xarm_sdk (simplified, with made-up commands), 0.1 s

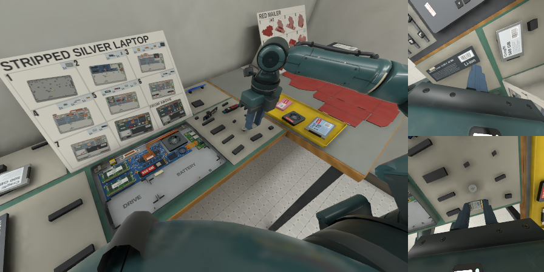R 419 -309 59, 0 0 -100, 20 -98 0, 29. L 368 369 111, -1 0 -100, 92 -38 -1, 0. Base. Head -20 46. Camera 105 -27 402, 66 -24 -72, -34 -94 0
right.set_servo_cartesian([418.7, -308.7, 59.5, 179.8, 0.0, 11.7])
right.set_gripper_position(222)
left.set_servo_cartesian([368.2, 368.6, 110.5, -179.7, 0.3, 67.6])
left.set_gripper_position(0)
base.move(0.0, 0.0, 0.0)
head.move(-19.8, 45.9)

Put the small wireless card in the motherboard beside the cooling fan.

right.set_servo_cartesian([417.7, -248.7, 59.0, 179.9, 0.2, 13.3])
right.set_gripper_position(139)
left.set_servo_cartesian([367.9, 368.5, 110.1, -179.7, 0.3, 67.6])
left.set_gripper_position(3)
base.move(0.0, -0.1, 0.0)
